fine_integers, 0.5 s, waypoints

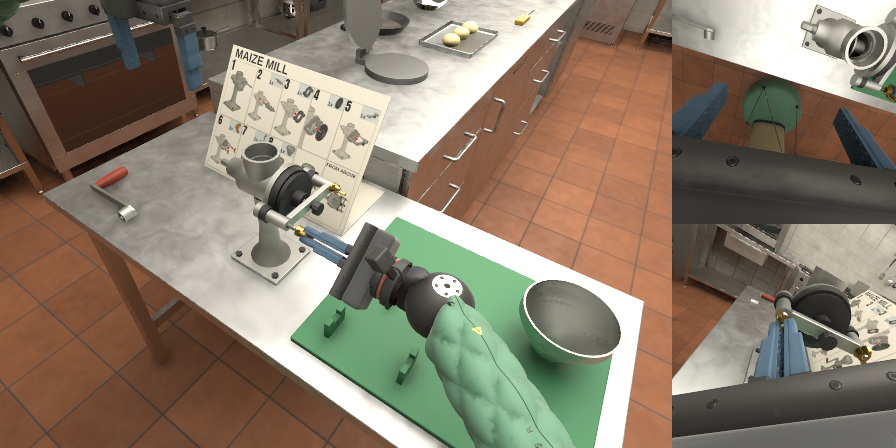R 629 -217 190, 9 100 0, 76 -7 65, 3. L 641 38 378, 0 0 -100, 0 -100 0, 110. Base. Camera 267 -444 620, 65 33 -69, 49 -87 4
62880,-21679,18976,-8753,-16929,-17668,303,64064,3756,37760,-31394,-2,25,11000,0,0,0

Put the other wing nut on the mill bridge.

63016,-20343,18976,-8758,-16926,-17676,3,64054,3748,37768,-31400,-3,12,11000,4,3,-2
